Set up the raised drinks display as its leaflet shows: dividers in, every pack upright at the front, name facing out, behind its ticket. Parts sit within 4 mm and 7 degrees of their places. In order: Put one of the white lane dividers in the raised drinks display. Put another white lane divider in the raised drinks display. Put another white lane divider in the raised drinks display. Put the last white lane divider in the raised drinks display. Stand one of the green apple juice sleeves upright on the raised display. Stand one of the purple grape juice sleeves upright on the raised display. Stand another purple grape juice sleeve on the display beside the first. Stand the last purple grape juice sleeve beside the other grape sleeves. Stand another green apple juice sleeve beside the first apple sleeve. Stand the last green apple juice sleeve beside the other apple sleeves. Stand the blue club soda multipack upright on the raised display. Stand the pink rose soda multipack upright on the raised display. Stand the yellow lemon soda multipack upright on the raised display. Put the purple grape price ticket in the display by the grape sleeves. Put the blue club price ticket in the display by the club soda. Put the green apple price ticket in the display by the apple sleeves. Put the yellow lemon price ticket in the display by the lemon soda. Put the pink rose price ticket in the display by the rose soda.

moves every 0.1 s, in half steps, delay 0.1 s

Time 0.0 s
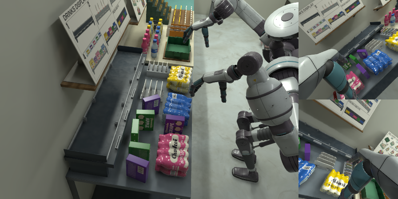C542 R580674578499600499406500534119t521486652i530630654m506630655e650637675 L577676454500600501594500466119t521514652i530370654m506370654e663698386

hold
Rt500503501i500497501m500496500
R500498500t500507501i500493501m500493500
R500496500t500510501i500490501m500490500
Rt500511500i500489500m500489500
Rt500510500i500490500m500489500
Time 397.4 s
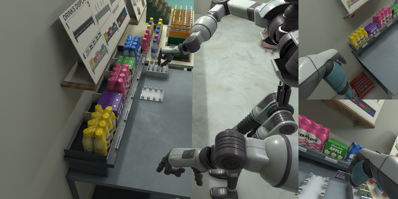C542 R526719579466594501411468534000t521548653i525566654m509556579e635644658 L534683354500600500595500469085t521514652i522370652m509446593e669627324

R461488398e405526451
R460486397498500501500t502510497e406524446
R460488397e408524442
R461488398497500500500e412522437
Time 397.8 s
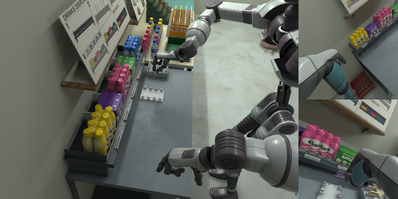C542 R518716557466594500412468534000t521548653i525566654m509556579e615650647 L534683354500600500595500469085t521514652i522370652m509446593e669627324

R459490399e416522432
R459490399498498501500e418520428
R461492398e421518426
R461492398498500501500e425518421
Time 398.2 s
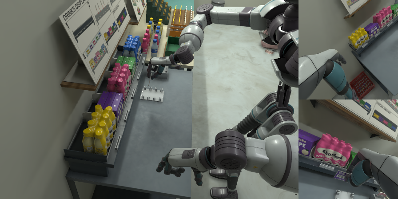C542 R509715535466594498411469534000t521548653i525566654m509556579e597654632 L534683354500600500595500469085t521514652i522370652m509446593e669627324

R460492397e430516417
R461496398498500501500e436516415
R461496398497498502500e442516414
R461496398e445514411
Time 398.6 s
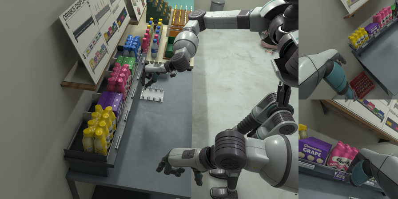C542 R500713513466594496411469534000t521548653i525566654m509556579e583657613 L534683354500600500595500469085t521514652i522370652m509446593e669627324

R462500397e450512408
R461502398498500501500e454512406
R461504398497500502500e459512407
R461512403496500501500e466516409
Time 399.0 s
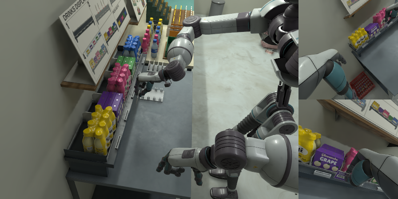C542 R492714491466594495411469535000t521548653i525566654m509556579e573660593 L534683354500600500595500469085t521514652i522370652m509446593e669627324

R461514420e477514421
R460520440497498502500e485512437
R464524469e493510461
R469524495e497508482
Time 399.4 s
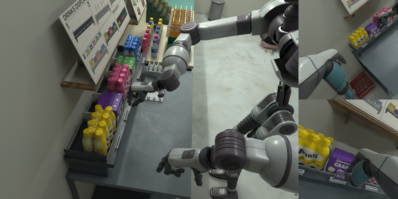C542 R484718477466594493411470535000t521548653i525566654m509556579e569662578 L534683353500600500595500469085t521514652i522370652m509446593e669627324

R479514505
hold
hold
hold
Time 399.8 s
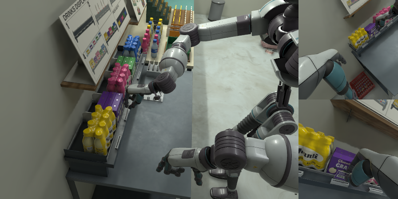C542 R481720478465593493411470535000t521548653i525566654m509556579e569663578 L534683354500600500595500469085t521514652i522370652m509446593e669627324

hold
hold
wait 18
Rt503511497
hold
